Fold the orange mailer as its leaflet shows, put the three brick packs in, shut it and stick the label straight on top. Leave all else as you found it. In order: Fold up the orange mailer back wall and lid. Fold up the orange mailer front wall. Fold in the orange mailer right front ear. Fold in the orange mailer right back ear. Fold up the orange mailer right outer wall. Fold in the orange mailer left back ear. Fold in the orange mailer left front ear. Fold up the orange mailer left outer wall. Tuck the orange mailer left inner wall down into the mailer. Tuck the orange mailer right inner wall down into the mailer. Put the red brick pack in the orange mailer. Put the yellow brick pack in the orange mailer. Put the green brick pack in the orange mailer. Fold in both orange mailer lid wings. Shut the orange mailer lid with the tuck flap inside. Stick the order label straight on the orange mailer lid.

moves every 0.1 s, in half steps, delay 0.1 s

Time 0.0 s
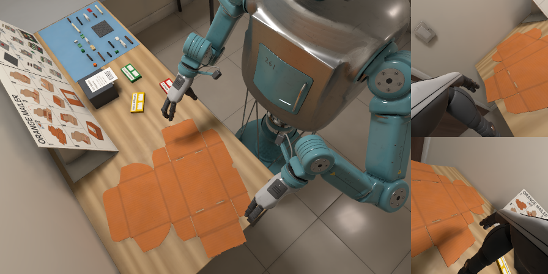C563 R474689374501600500425500433096t515488623i521606624m504606625e498692442 L535683291500600500574500567096t515512623i521394624m504394625e613676296

hold
B496504498
B487513495
B478525490
B471532487
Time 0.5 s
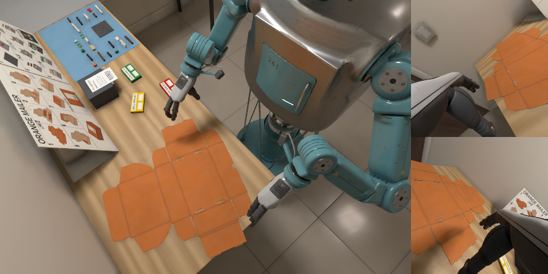C563 R480689376501600500424501435096t515488623i521606624m504606625e507692442 L541683291500600500575500566096t515512623i521394624m504394625e619676295

B471532488
B477524491
B489512495
hold
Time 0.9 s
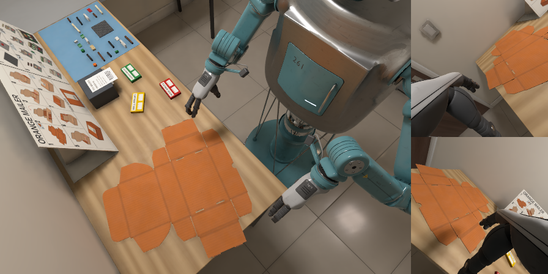C563 R495689377500600500422500437096t515488623i521606624m504606625e522692443 L553683290500600500577500564096t515512623i521394624m504394625e630676292

hold
hold
hold
hold
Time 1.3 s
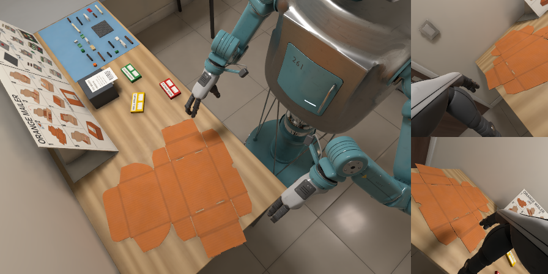C563 R494689377501600500422500437096t515488623i521606624m504606625e522692443 L552683290500600500577500564096t515512623i521394624m504394625e629676292

hold
R478500485494508496500 L465500479494514500500
R461500471488518494500 L431500456488528500500
R451502463486522492500 L418502448486534500500
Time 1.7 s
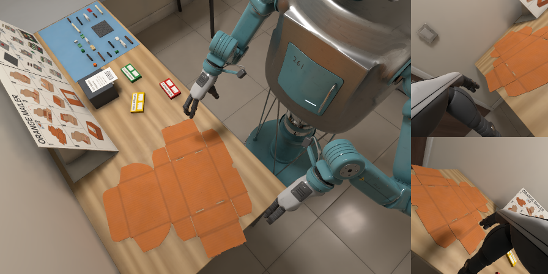C563 R491689375503600497420500440096t515488623i521606624m504606625e521692442 L547683287500600497581502558096t515512623i521394624m504394625e628675292

R453502465486522492500 L419504452486534502500
R457502469486520492500 L425502454486534502500
R459502471486522492500e487494482 L429504456484534502500
R461502471486522494500e480490489 L431506458484534502500
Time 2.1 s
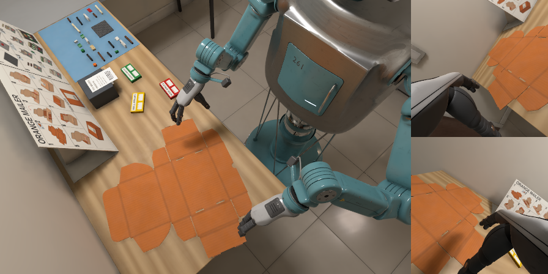C563 R482690367508599486411501454096t515488623i521606624m504606625e521691434 L531683276499599487593506536096t515512623i521394624m504394625e619671288

R463502473486522494500e486494486 L433506460484536502500
R467504475486522492500e497496482 L439506464486536502500
R469504475486520492500e492496486 L443508466486534502500
R469504477486520494500e488494494 L447508468486534502500
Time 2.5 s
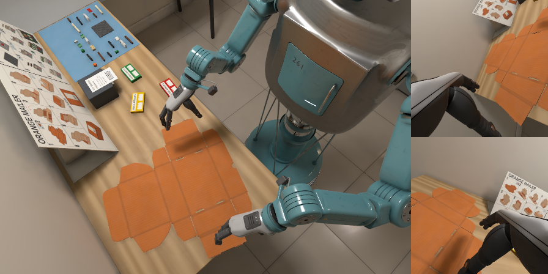C563 R473690360511596474405503470096t515488623i521606624m504606625e517689430 L515685267493597476599509507096t515512623i521394624m504394625e609665285

R471506479486522494500e492496494 L451510471486534502500
R475506481486522492500e492496494 L455510473484534502500
R479504481486522492500e490496498 L459512475484534502500
R478506483486522492500e496496496 L463512479486534502500
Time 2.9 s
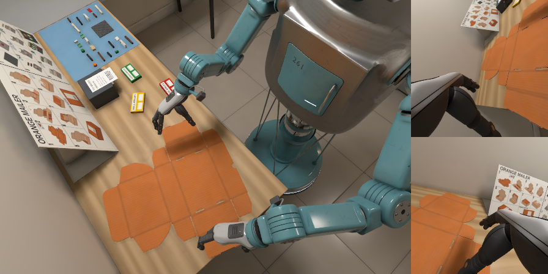C563 R467691355512592462401507486096t515488623i521606624m504606625e515688429 L505687261486594468598508481096t515512623i521394624m504394625e602661285

R480508485486520492500e498498498 L465514481486534502500
R484508488486520492500e496498502 L468516483486534502500
R484508490486522494500 L472518485484534502500
R486510492486522492500e502502502 L476518487484534502500
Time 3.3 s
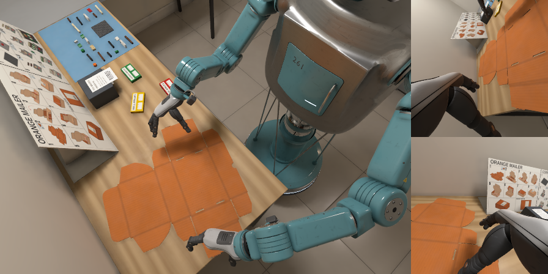C563 R464692352511588453401512498096t515488623i521606624m504606625e514688429 L498690257478591464591506459096t515512623i521394624m504394625e597658285

R490510492486522492500e496500508 L480520487484534500500
R492510494486522492500e504502504 L482520491486534500500
R494510496486520492500e514506498 L484522494486534500500
R496512498486520492500e512506504 L490524496484534500500
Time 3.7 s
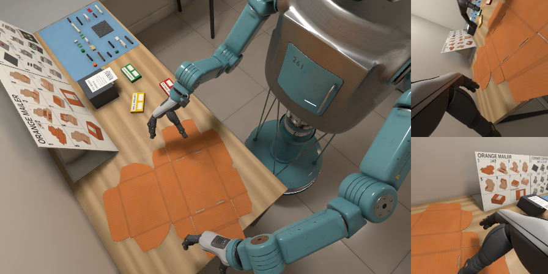C563 R462694350508581443403519513096t515488623i521606624m504606625e515688429 L494694255468587462578501437096t515512623i521394624m504394625e590654287

R498516500486520494500e506506512 L492524496484532500500
R500528500492514496500e510506514 L496530498488526500500
R504546498e516508514 L498542502492520500500
R506564498 L502570506494512500500
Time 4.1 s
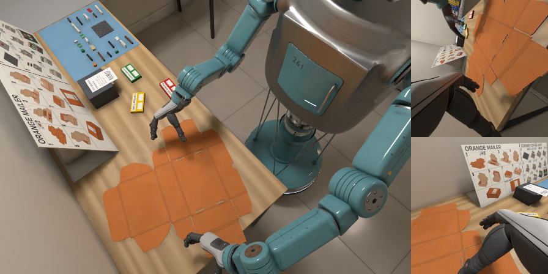C563 R461699350504577436406524523096t515488623i521606624m504606625e517689431 L492700254460583461563494422096t515512623i521394624m504394625e584652289

R506572498 L504588506
R506548500 L504562504
L502522502
R500500500 L502502500500500500500
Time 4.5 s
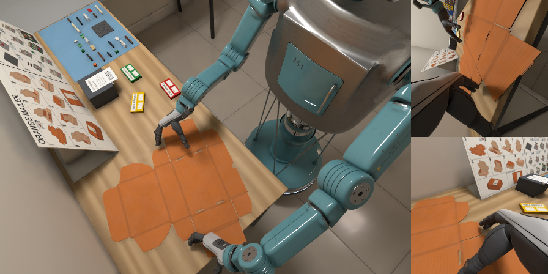C563 R462711350504577436406524523096t515488623i521606624m504606625e522692434 L493714255459582461560492420096t515512623i521394624m504394625e579652294

hold
hold
hold
hold
R502512500 L498512502
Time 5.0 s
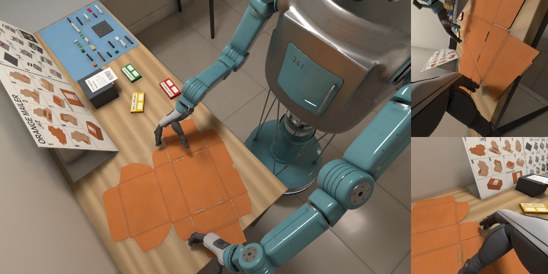C563 R462711349504577436406524523096t515488623i521606624m504606625e522692434 L493714255459582461560493420096t515512623i521394624m504394625e579652294

R502522498 L498522502
R506518496 L504516504
R510506496e500500506 L512506512
R516504494e498500508 L517504519
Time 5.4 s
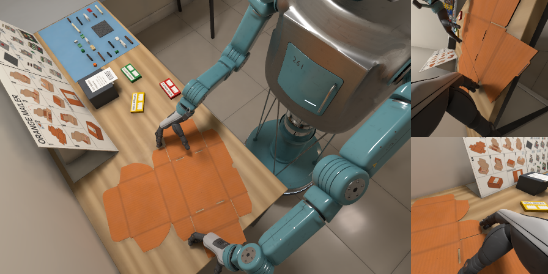C563 R463713349504577436406524523096t515488623i521606624m505606625e523692434 L493716256458582461560493420096t515512623i521394624m504394625e576651296

R520504499500498498500e502502510 L525502521500498500500
R528504507500496498500 L545502521500494500500
R540504513500492498500 L565502524500492500500
R546504515500492498500m498498501 L571502526500492500500e603536479
